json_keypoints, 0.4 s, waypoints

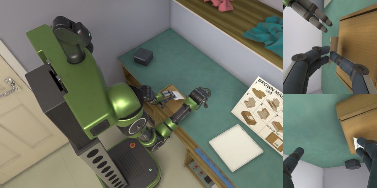R 607 -103 896, 16 50 -85, -95 30 0, 108, tips 0 -63 145, 12 62 147, -12 62 147. L 470 -17 913, 90 -18 -40, -40 5 -92, 0, tips 0 6 145, 12 -7 146, -12 -7 146. Base. Camera -48 -636 2121, 25 52 -82, 82 -57 -11
{"right": {"points": [587.7, -163.4, 998.3, 667.8, -122.3, 896.4, 545.9, -83.7, 896.4], "thumb": [0.0, -62.8, 145.5], "index": [11.5, 62.3, 146.9], "middle": [-11.5, 61.9, 146.7]}, "left": {"points": [362.4, 4.6, 961.3, 466.1, -16.5, 904.0, 474.1, -17.5, 922.3], "thumb": [0.0, 6.4, 144.7], "index": [11.5, -7.0, 146.4], "middle": [-11.5, -6.8, 146.1]}, "base": [0.0, 0.0, 0.000]}

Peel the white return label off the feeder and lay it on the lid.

{"right": {"points": [587.3, -161.7, 998.1, 667.5, -120.6, 896.2, 545.5, -82.1, 896.2], "thumb": [0.0, -63.5, 145.3], "index": [11.5, 61.8, 146.1], "middle": [-11.5, 62.2, 145.9]}, "left": {"points": [361.0, 2.9, 960.7, 464.3, -19.3, 903.0, 472.5, -20.3, 921.6], "thumb": [0.0, 0.2, 141.9], "index": [11.5, -1.2, 144.0], "middle": [-11.5, -2.0, 143.7]}, "base": [-0.1, 0.0, 0.000]}
